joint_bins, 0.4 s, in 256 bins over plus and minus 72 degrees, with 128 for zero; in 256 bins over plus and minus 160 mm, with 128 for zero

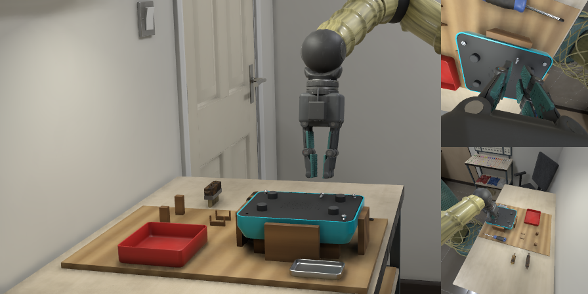R joints 125 38 70 124 -64 -66 -6, 561 -12 1001, 2 20 -98, -99 10 0, 20. Torso joints 530. Base. Camera 395 1362 1339, 25 -95 -20, -97 -25 -4

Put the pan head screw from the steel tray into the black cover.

119 148 132 136 125 152 120 47 127 128 128 128
